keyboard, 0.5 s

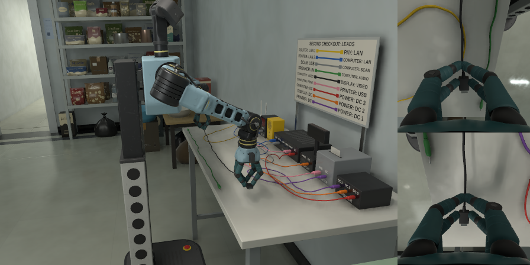R 157 488 1015, -1 100 4, 98 0 19, 0, tips 19 -3 131, 19 7 132, -19 16 130, -19 -14 130. L 9 494 1770, 1 100 -4, -98 0 -18, 0, tips 18 0 130, 19 -8 132, -19 -15 130, -19 15 130. Base. Camera 560, -1 29 96, 100 3 0

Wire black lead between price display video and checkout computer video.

R> d48 r70 w61 q2 L> d51 r76 w39 e2
